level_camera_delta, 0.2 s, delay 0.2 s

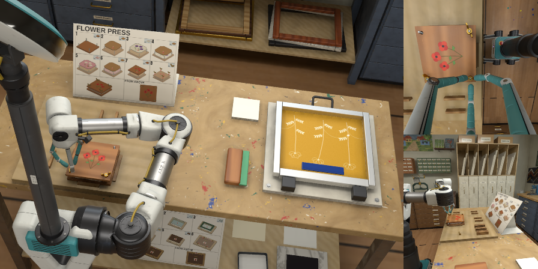R -375 1596 1109, 0 100 0, -62 0 -78, 18, tips 0 -15 200, 13 8 199, -13 8 199. Base. Camera 1695, 4 78 62, 100 -6 0

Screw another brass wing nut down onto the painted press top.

R502501502500381500499t500500500i500501500m500500500 B500500500
